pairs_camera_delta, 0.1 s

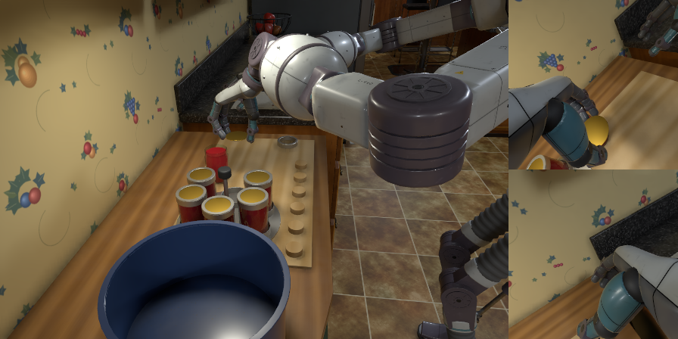R -77 -229 1246, -59 79 -16, -66 -36 66, 78, tips 22 9 153, 30 107 155, 6 107 155. L -48 -99 994, 3 86 51, 89 21 -41, 58, tips 22 -17 154, 33 -95 155, 9 -96 155. Base. Camera 551, -4 -87 -50

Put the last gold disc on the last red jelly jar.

R: position x=+0 y=+1 z=+0 rotation rx=+0.0 ry=+0.1 rz=-0.1 grip=+1 thumb thumb_x=+0 thumb_y=+0 thumb_z=+0 index index_x=+0 index_y=+0 index_z=+0 middle middle_x=+0 middle_y=+0 middle_z=+0 | L: position x=-46 y=+12 z=-5 rotation rx=+0.0 ry=+1.5 rz=+1.4 grip=-2 thumb thumb_x=+0 thumb_y=-2 thumb_z=+0 index index_x=+0 index_y=+0 index_z=+0 middle middle_x=+0 middle_y=+1 middle_z=+0 | base forward=+0 left=+0 turn_left=+0.0
